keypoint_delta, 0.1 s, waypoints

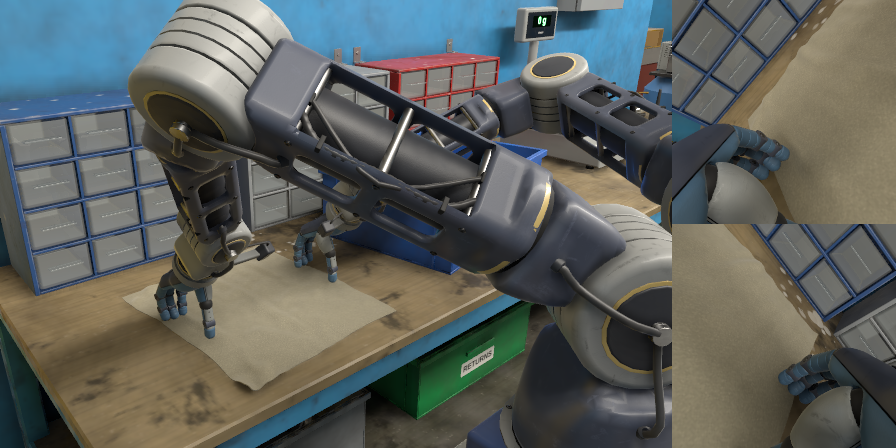R -36 471 951, -3 100 -1, -71 -1 71, 68, tips 12 -1 105, 18 79 105, 3 80 105, -11 81 102. L -213 470 774, 2 100 3, 71 1 -71, 68, tips 13 1 104, 18 -79 105, 3 -80 105, -11 -81 102. Camera 1393, 0 38 93, 100 0 0

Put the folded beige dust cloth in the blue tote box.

R500504500503500497497500503t500499500i500500500m500500500r500500500 L500504500500500501500500500t500501500i500500500m500500500r500501500
